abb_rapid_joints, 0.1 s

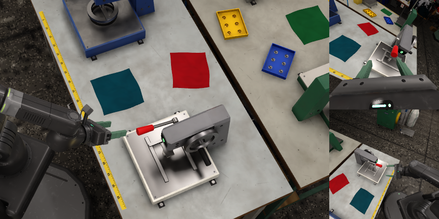R joints 77 5 113 65 33 63, 228 -370 1079, 62 -51 -59, -31 -86 41, 70. Torso joints 462. Camera -374 -697 2580, 44 12 -89, 35 -94 5
MoveAbsJ [77.4,4.9,112.7,65.3,33.2,63.1], vmax, fine, tool0;
g_MoveTo 70.0;
Set_torso [462.0];

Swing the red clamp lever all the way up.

MoveAbsJ [80.7,8.5,111.9,77.7,32.5,70.5], vmax, fine, tool0;
